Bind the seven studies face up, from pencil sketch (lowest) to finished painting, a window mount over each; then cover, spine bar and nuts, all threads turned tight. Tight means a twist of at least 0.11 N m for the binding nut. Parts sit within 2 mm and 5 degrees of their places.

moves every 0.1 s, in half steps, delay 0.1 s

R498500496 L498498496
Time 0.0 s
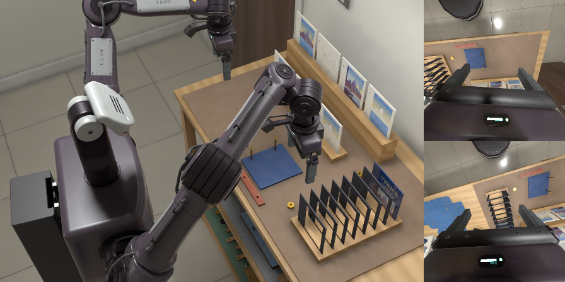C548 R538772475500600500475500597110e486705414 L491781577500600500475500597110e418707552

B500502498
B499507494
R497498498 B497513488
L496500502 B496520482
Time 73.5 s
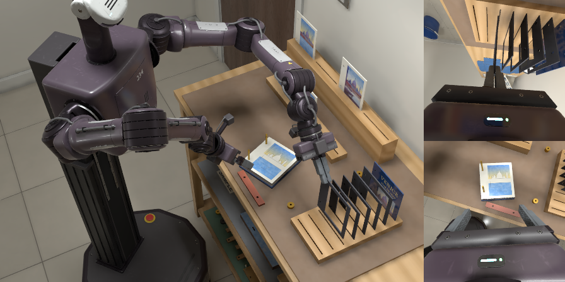C548 R499838537544583535572491431110e449725465 L561825500528570434590505543002e511780613

L467496555477494530500
L463500565477494530500
L462502569478494531500
L462504569478494531500
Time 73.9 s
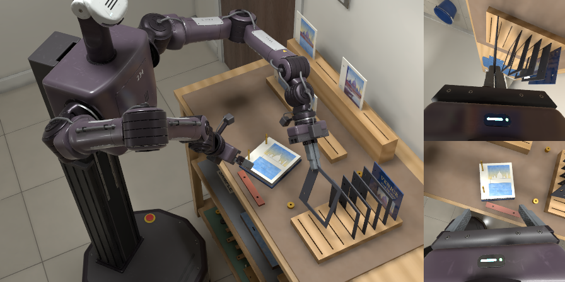C548 R499838537544583535572491431110e449725464 L554824513516563424583532545002e505783628

L460508571477492530500
L461512573477492530500
L462512575477494530500
L464514576477494530500
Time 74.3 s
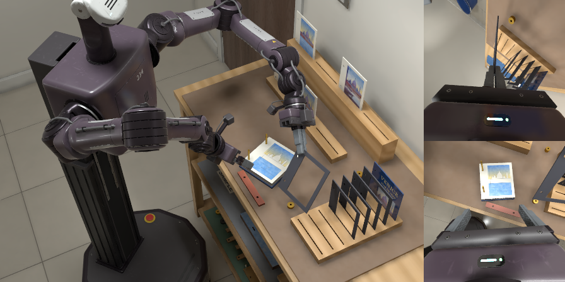C548 R499838537544583535572491431110e449725464 L547827529507552415570558541002e494783645

L464518576478494531500
L465522574480494530500
L466522573478492528500
L468524571477492530500
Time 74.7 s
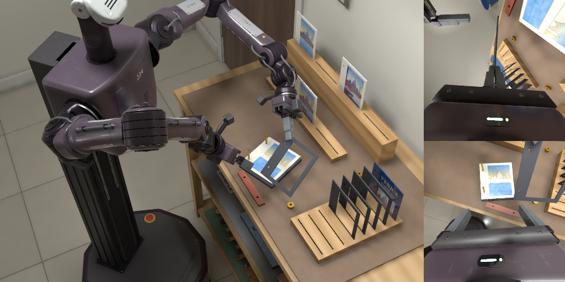C548 R499838537544583535572491431110e449725464 L539831546502538407552579533002e483777657

L469526569477494530500
L473528568477494530500
L476532567477492530500
L478534561477492530500
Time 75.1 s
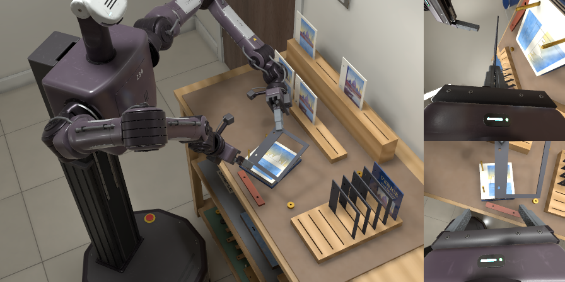C548 R499838537544583535572491431110e449725464 L533837562500521402530593520002e477772662

L477536556478492528500
L481536544480494525500
L488534529483494522500
L495530514489496514500e503544487
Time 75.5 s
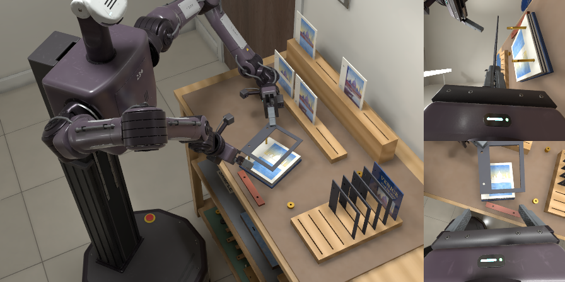C548 R499838537544583535572491431110e449725464 L529846574502506400508599506002e475777662

L498524503495498506500
L498516499
L496510499
hold
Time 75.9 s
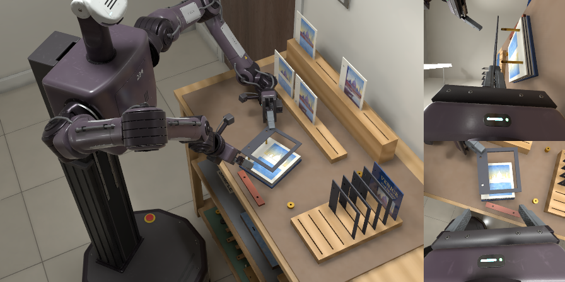C548 R499838537544583535572491431110e449725464 L529851575503502400503600502002e475784660

L497500498
hold
hold
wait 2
L497500500500502500500
